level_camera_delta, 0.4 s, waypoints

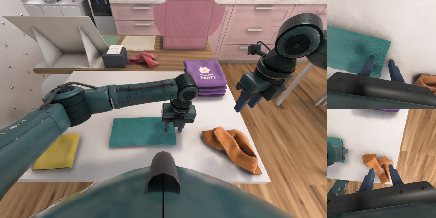R 246 317 292, 0 100 9, 94 -3 34, 41. L 39 471 310, -11 99 -1, 99 12 2, 42. Base. Head 0 49. Camera 1287, 0 75 66, 100 0 0

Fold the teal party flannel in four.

R500500500 L496503500500500503489 B500500500
